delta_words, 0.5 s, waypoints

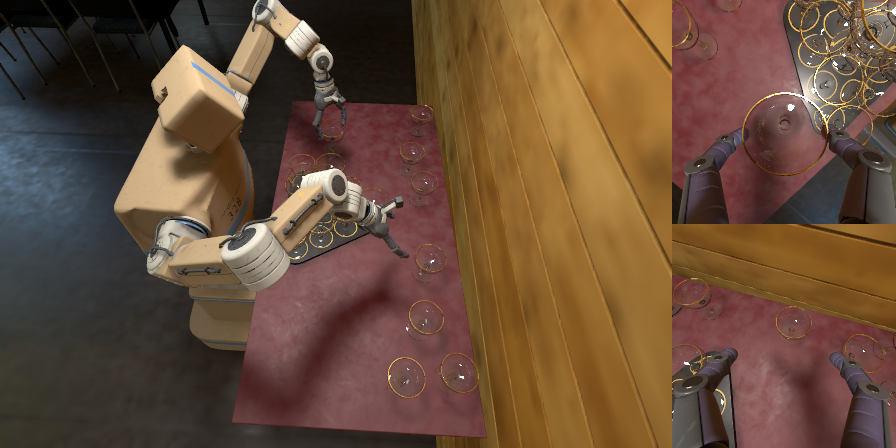R 167 773 476, 61 78 12, 20 0 -98, 109, tips 0 -63 146, 0 62 146. L -11 793 912, 15 98 -15, -73 1 -68, 85, tips 0 52 146, 0 -49 147. Base. Camera 1009, 0 84 55, 100 0 0

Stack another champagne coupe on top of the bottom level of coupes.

R right 56 down 79 near 134 tipnear 1 ccw 4 tipleft 5 open 1t500499500i500500500 L left 59 up 37 near 85 cw 12 close 15t500485500i500521499 B500500500
